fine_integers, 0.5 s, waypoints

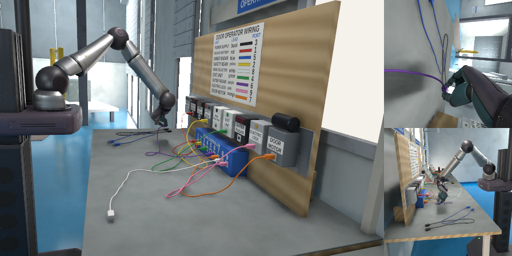R 553 258 90, 54 49 -68, -68 74 0, 3, tips 15 36 124, 16 61 125, 7 45 63, -10 42 56, -22 42 51. Base. Camera 228 -1167 392, 32 93 -21, 95 -31 6
55306,25847,8997,-8567,21881,3684,253,1535,3561,12395,1605,6096,12505,680,4532,6271,-1019,4223,5580,-2176,4161,5077,0,0,0

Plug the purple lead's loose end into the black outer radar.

44957,9216,15676,-6080,22565,2572,0,1726,5130,11828,1840,4523,11984,679,4545,6246,-1056,4254,5549,-2138,4174,5055,15,-1,1
